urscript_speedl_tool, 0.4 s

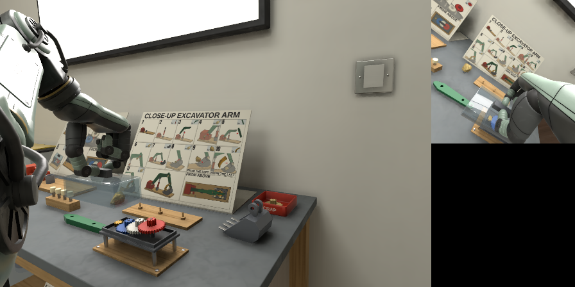R -225 129 509, 3 100 3, 54 -4 84, 2, tips 22 40 128, 25 68 131, 8 54 76, -13 52 67. Base. Camera 280, 0 14 99, 100 3 0

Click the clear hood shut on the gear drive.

speedl(in_tool([-0.160, 0.049, 0.048, 0.03, -0.02, 0.05]), a=5)
rq_move(255)
set_thumb([0.000, 0.000, 0.000])
set_index([0.000, 0.000, 0.000])
set_middle([0.000, 0.000, 0.000])
set_ring([0.000, 0.000, 0.000])
set_base([0.000, 0.000, 0.000])
